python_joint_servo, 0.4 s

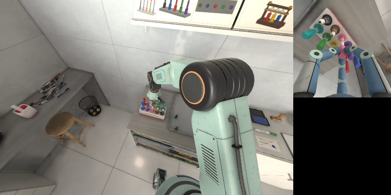R joints -34 38 89 -4 48 -75, 449 311 178, -2 -1 -100, -37 93 0, 12, tips 0 -14 146, 12 6 146, -13 8 146. Torso joints 302. Base. Camera 41 233 787, 58 19 -79, 31 -95 0
arm.servo_j([-0.597, 0.670, 1.562, -0.077, 0.844, -1.301])
arm.gripper.move(0.012)
arm.move_thumb(0.000, -0.014, 0.146)
arm.move_index(0.012, 0.006, 0.146)
arm.move_middle(-0.013, 0.008, 0.146)
torso.move(0.302)
base.move(0.000, 0.000, 0.000)

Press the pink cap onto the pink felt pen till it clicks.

arm.servo_j([-0.594, 0.719, 1.568, -0.081, 0.787, -1.298])
arm.gripper.move(0.000)
arm.move_thumb(0.000, -0.002, 0.140)
arm.move_index(-0.005, -0.003, 0.136)
arm.move_middle(0.003, -0.001, 0.137)
